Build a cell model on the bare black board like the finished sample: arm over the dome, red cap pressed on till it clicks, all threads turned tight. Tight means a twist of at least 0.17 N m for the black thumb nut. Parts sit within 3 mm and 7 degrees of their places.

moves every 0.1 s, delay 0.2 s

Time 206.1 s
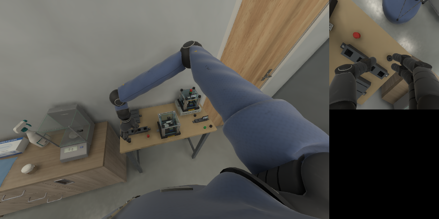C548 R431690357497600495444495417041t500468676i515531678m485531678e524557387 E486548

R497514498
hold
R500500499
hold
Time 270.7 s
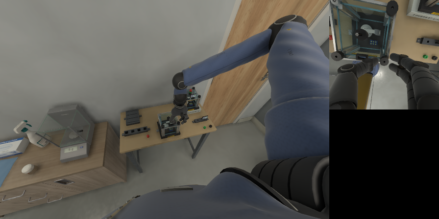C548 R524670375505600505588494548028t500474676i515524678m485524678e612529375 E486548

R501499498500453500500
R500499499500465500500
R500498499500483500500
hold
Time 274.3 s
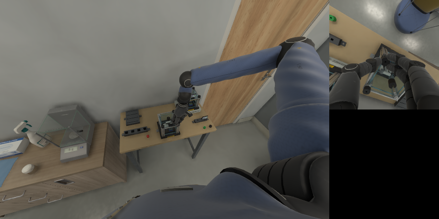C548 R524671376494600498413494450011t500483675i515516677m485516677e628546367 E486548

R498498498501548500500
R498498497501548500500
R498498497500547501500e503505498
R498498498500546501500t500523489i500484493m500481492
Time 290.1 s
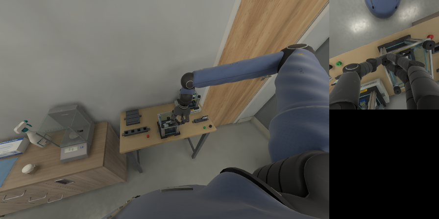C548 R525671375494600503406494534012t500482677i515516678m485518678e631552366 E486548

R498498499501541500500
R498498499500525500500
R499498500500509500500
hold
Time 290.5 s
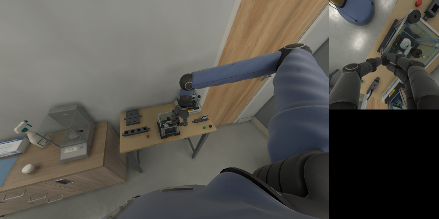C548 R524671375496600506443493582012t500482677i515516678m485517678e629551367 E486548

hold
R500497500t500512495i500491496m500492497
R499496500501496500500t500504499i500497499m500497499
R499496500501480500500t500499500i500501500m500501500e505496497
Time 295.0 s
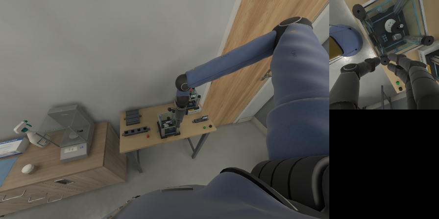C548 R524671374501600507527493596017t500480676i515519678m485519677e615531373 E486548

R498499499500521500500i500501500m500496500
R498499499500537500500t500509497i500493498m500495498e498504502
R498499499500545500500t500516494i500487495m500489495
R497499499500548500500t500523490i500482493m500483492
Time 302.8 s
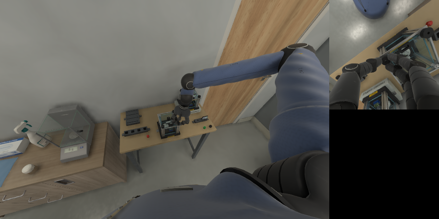C548 R525671375494600504417493555011t500483675i515518677m485514677e630550366 E486548

R499498498t500523489
hold
R499498498500507500500t500522489i500481492m500484493
R498498497500521500500
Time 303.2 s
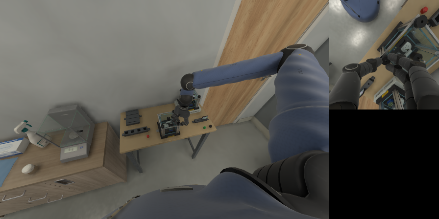C548 R525671375495600505423493563011t500484675i515518677m485515677e630551366 E486548

R498498497500532500500
R498498497500535500500e497501502
R498498497500530500500
R498498498500517500500
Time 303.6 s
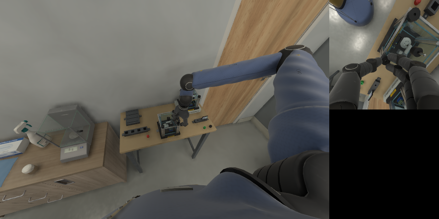C548 R525671374496600506446493584011t500484675i515518677m485515677e629552367 E486548

hold
hold
hold
hold
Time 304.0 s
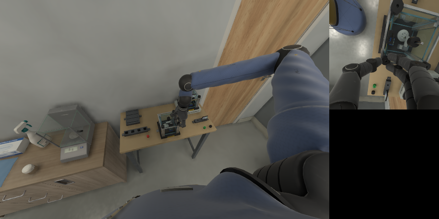C548 R525671374497600507464493593011t500484675i515518677m485516677e628552367 E486548

R499497498
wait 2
R499496498t500513495i500489496m500490496
R498495498500498500500t500501500i500499500m500499500
R498495499500482500500t500499500i500501500m500501500
R498495500500464500500t500498500i500503500m500502500e507496496
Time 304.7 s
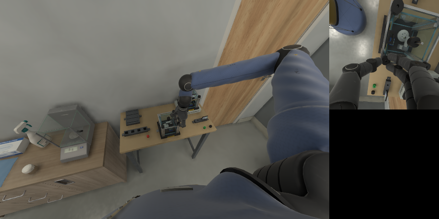C548 R524671374497600507464493593012t500483676i515518677m485516677e628552367 E486548

R498496500500456500500t500497499i500503499m500503499e508495495
R499497500500455500500t500495500i500504500m500506500e507498496
R500498500500454500500t500494500i500503500m500506500
R500499500500453500500i500502501e506498496
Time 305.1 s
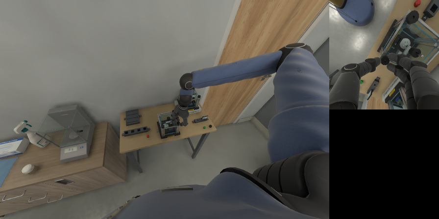C548 R524670375495600505423493564019t500479676i515522677m485519677e629550366 E486548

R500500500500453500500t500498500
R499499500500452500500e502497499
R499498499500463500500
R499498499500481500500
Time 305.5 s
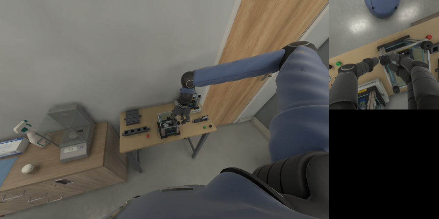C548 R524669375493600501400493501028t500474676i515524678m485525678e630547366 E486548

hold
hold
hold
hold
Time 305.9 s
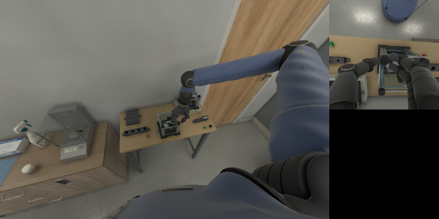C548 R524669375493600499403493475028t500474676i515524678m485525678e630547366 E486548

R500501500t500508500i500492500m500493500
R500502501t500502500i500498500m500499500
R500501501501501500500t500510497i500491497m500492498
R500500500501502500500t500504500i500495500m500496500
R500499499500502500500t500500501i500501501
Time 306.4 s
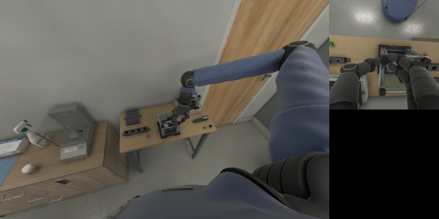C548 R525670376493600499403493476019t500479676i515520678m485521677e630548366 E486548

R499498499500502500500t500497501i500501500m500502501
R499499499500503500500t500509497i500492497m500495498
R499500499500505500500t500519492i500484494m500487495
R500499498500518500500t500526487i500479491m500481492e502500498
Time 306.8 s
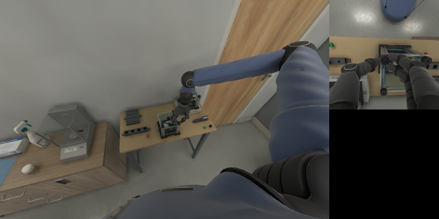C548 R525670376493600499402493479016t500480676i515520678m485518677e631548366 E486548

R500498498500532499500t500524488i500479491
R499498497500540499500t500521490i500479492m500485494
R499499497500542500500t500516493i500483494m500489496
R499499497501542500500t500519491i500483493m500486494e502504499
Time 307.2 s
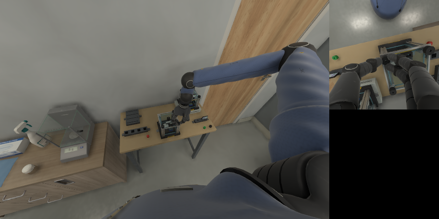C548 R525671376494600501402494518011t500484675i515517677m485516676e631550366 E486548

R499500499500539500500t500522490i500484493m500480492
R499501500500525500500t500522490i500485494m500478491
Rt500519491i500489495m500481492
Rt500514494i500493497m500483493
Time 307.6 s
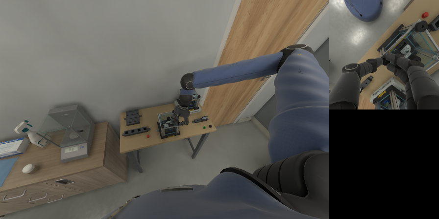C548 R525671375495600504423493563007t500485674i515512676m485518677e630551367 E486548

R501502502t500510496i500496498m500486494
R501502502500499500500t500506498i500498499m500490497
R501502502501488500500t500502499i500499500m500497499
R501501503501477500500t500500499i500501500m500501500e502498499
R501500502501479499500t500499500i500502500m500502500
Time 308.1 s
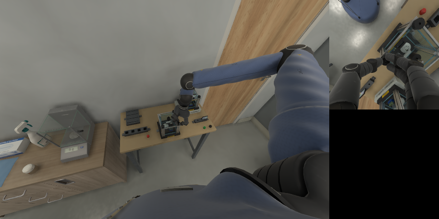C548 R525671375494600504422493562008t500484674i515512676m485518677e631551366 E486548

R500498502501487500500t500498500i500503500m500504500
R500494501500493500500t500497500i500504500m500505500
R500489500500496500500t500487501i500516501m500512500
R501483499501497499500t500487502i500519502m500509501
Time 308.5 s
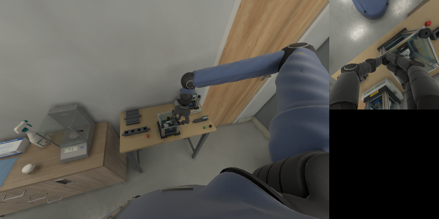C548 R525670375494600503409493541014t500482674i515515676m485521677e631549366 E486548

R504478499501495499500i500512502
R516480502500488500500i500504501
R528486505500480500500m500501500
R541495507500473500500t500499500m500501500e537496470
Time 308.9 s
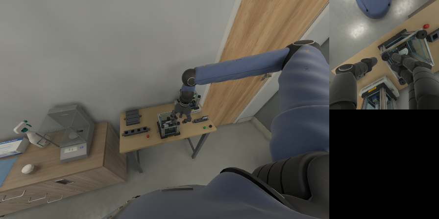C548 R527663376494600503406493534039t500469676i515532678m485530678e635545362 E486548

R547504509500469500500e538500467
R548510511500467500500e536504467
R548514510500467499500e531508470
R547516509500467499500e528506472
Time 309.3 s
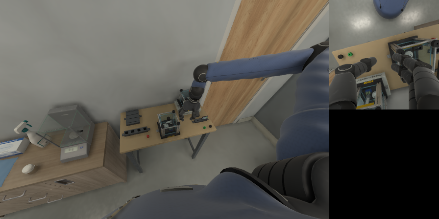C548 R544662380493600501400493495041t500468676i515531678m485531678e650545350 E486548

R546519509501468500500
R545521509501468500500
R545521509501469499500
R545523509501469499500
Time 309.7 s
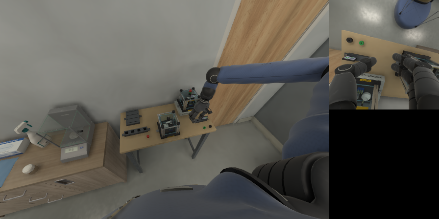C548 R564671384493600498414493449041t500468676i515531678m485531678e660549338 E486548

R543525508501470500500
R541527508501471500500e510506488
R539528508501472499500e505504493
R537531507501474499500
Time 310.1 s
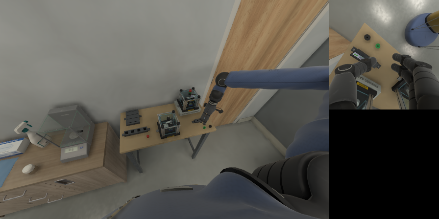C548 R583682388495600495445493417041t500468676i515531678m485531678e665552331 E486548

R532533506501477500500
R522530503501485500500
R511523501501492500500
R503512499
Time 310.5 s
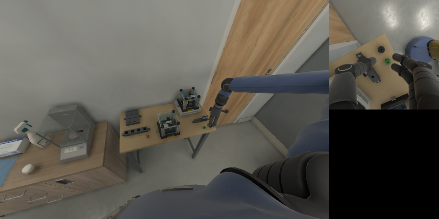C548 R598695391497600494477494403041t500468676i515531678m485531678e666554330 E486548

hold
R499498499501500499500
hold
hold
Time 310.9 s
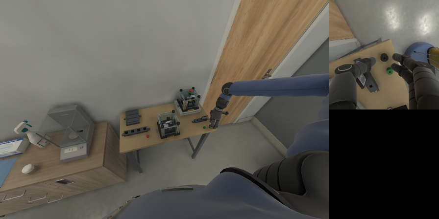C548 R600700392498600495481494402041t500468676i515531678m485531678e665555331 E486548

R499507499t500503500i500496500m500496500
R499515499t500511500i500488500m500488500
R500515499t500511500i500488500m500488500
R499508499t500511500i500489500m500489500
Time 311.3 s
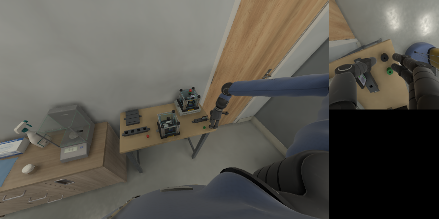C548 R600703392498600495481495402037t500470676i515529678m485529678e664557333 E486548

R499503498t500506498i500495498m500495498
Rt500499500i500499500m500497500
R500500498t500507498i500493498m500494498
Rt500517494i500486496m500487496
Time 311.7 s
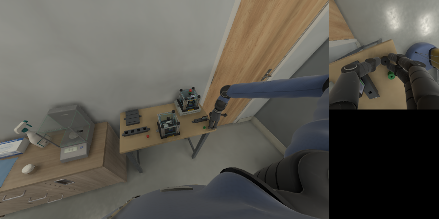C548 R600706392498600495481495402016t500480676i515519678m485518678e664558333 E486548

Rt500525489i500480492m500482492
Rt500522490i500482493m500484493
Rt500519491i500483493m500486494
Rt500517493i500484494m500487495
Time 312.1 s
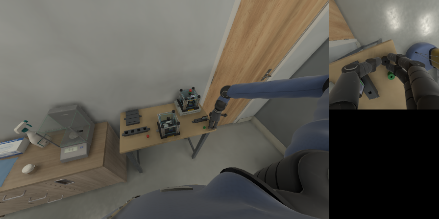C548 R600706392498600495481495402011t500483675i515517678m485515677e664558333 E486548

Rt500516493i500485494m500488495
Rt500515494m500489496
Ri500486495
R499497499
R498489499500499500500t500514494m500490496e503502496
R495478499500497500500i500487495e506500492
R484469499500489500500e501495499
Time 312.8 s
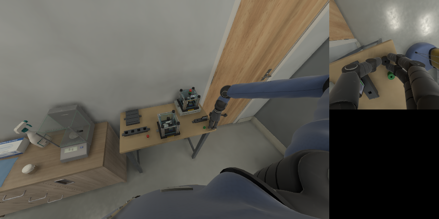C548 R600705392498600495482495402012t500482676i515517678m485515677e664558332 E486548

R471464500500480500500t500514495m500490497e493490510
R460466501500473499500e484489522
R455468502500468499500t500513495e480489526
R452470502500465499500e476489530
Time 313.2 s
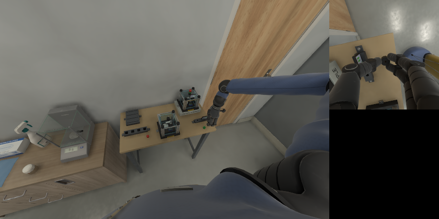C548 R589692393500600496508496400012t500482676i515517678m485516678e662555335 E486548

R451472501500465500500t500512495i500489496m500492497e472487530
R450474500500464500500e470489531
R449475500499464500500t500511495e468488532
R449477500499464499500t500511496e466488532
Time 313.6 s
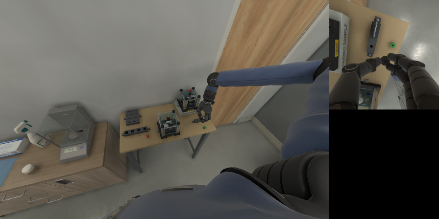C548 R569680393503600497556496417012t500482676i515517678m485515678e652549347 E486548

R448477502500463500500i500490496m500493497e462480532
R448479500500462500500e461481530
R448478501500463500500e460483528
R448481500500463499500e459487527
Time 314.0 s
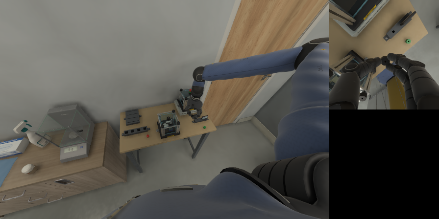C548 R548671394505600499591495459013t500482676i515517678m485515678e636541361 E486548

R448481501500463500500e459486524
R447482501500462500500e456485523
R448485500500462500500
R447485501500461500500
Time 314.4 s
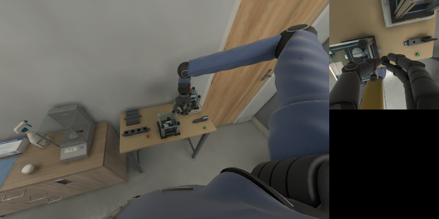C548 R526664395506600502599494513013t500482676i515517678m485515678e617534373 E486548

R447487501500461500500
R445490501500460500500e453488516
R445495500500461500500
R449503500501464500500
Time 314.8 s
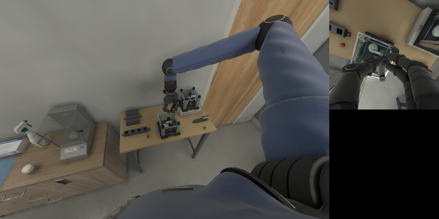C548 R504659396505600505575493565013t500482676i515517678m485516678e597529381 E486548

R458511500501469500500
R474517500500481500500
R489518499500492501500t500512495m500492497
R499511499
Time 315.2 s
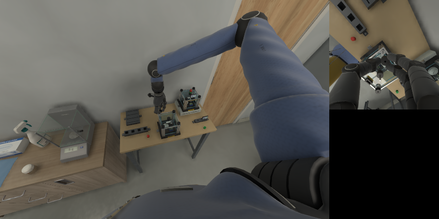C548 R487663397503600507540492591013t500482676i515517678m485516678e581530386 E486548

R501503498
hold
R498499498t500513495i500489496
hold
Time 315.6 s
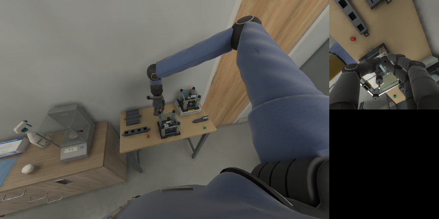C548 R486666397502600507539493592012t500482676i515517678m485515678e580532386 E486548

hold
hold
hold
hold
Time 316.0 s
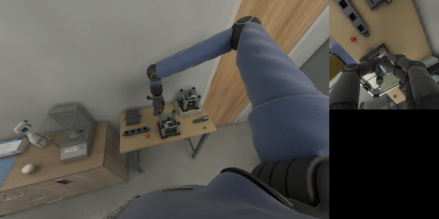C548 R486666397502600507539493592012t500482676i515517678m485516678e581532386 E486548

hold
R499500499501500500500
R500502499
R501503498
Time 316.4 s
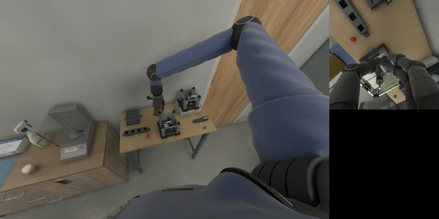C548 R486667397502600508539492592012t500482676i515517678m485516678e580532386 E486548

R501503498
R500503498
R499503499
hold
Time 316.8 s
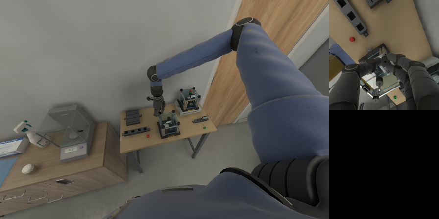C548 R487668397502600508539492592012t500482676i515517678m485516678e581533386 E486548

hold
hold
R500500498t500518492i500484494m500488495
R500501498t500520490i500483493m500486494
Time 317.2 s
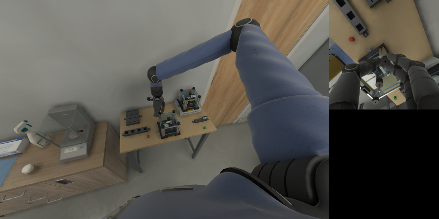C548 R487669397502600508539492592012t500482676i515517678m485516678e581534386 E486548

R499502499t500521490i500482493
R499502499501503500500
R499500499501519500500t500521490i500481492m500485494
R498499500500537500500e494508502
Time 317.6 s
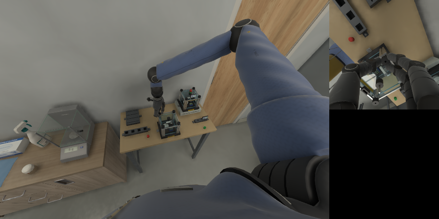C548 R487670397502600508541492591011t500483675i515517678m485515677e580535386 E486548

R498499500500548500500
R498498501500551500500
R498499501500552500500
R499499501500552500500
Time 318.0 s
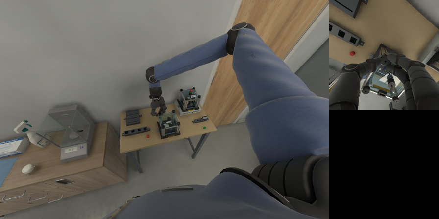C548 R486671397506600505586493550011t500483675i515517678m485515677e579539387 E486548

R499498501500553500500e502514500
R499499501501553500500
R500498502501554500500
R500498502500553500500e510514500
